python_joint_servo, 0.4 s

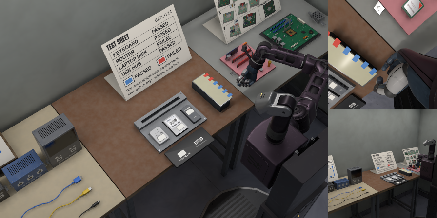R joints 66 75 -65 106 -68 78 -64, 422 -226 897, -2 93 -38, 1 -38 -93, 9, tips 14 24 90, 15 55 92, 5 36 63, -9 34 55, -18 32 50. Torso joints 569. Base. Camera -318 766 2430, 45 -35 -82, -63 -78 -2
arm.servo_j([1.146, 1.310, -1.141, 1.849, -1.192, 1.365, -1.118])
arm.gripper.move(0.009)
arm.move_thumb(0.014, 0.024, 0.090)
arm.move_index(0.015, 0.055, 0.092)
arm.move_middle(0.005, 0.036, 0.063)
arm.move_ring(-0.009, 0.034, 0.055)
arm.move_little(-0.018, 0.032, 0.050)
torso.move(0.569)
base.move(0.000, 0.000, 0.000)

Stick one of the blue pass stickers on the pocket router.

arm.servo_j([1.116, 1.292, -1.237, 1.848, -1.230, 1.253, -1.148])
arm.move_thumb(0.014, 0.024, 0.089)
arm.move_index(0.014, 0.055, 0.091)
arm.move_middle(0.005, 0.037, 0.062)
arm.move_little(-0.017, 0.032, 0.050)
